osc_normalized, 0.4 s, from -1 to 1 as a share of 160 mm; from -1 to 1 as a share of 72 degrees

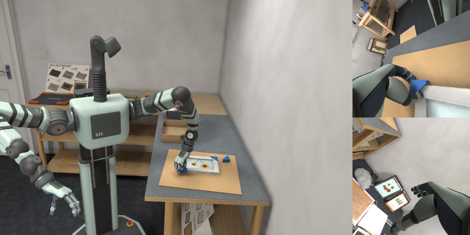R 481 -262 159, 35 -5 -94, 59 78 18, 81, tips 13 -10 103, 18 89 104, 3 90 105, -11 90 102. L 273 362 31, -4 27 -96, -16 95 28, 29, tips 13 -18 104, 20 -60 105, 5 -59 105, -9 -34 52. Base. Camera 1278 -325 831, -78 49 -38, 51 86 5

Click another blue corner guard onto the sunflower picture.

[-0.001, -0.002, 0.000, 0.000, 0.000, 0.000, -1.00, 0.000, 0.000, 0.000, 0.000, 0.000, 0.000, 0.000, 0.000, 0.000, 0.000, 0.000, 0.000, -0.002, 0.036, -0.001, 0.000, 0.000, 0.000, 0.27, -0.001, 0.026, 0.003, -0.003, -0.017, 0.005, 0.000, -0.016, 0.003, 0.000, 0.000, 0.000, 0.000, 0.000, 0.000]
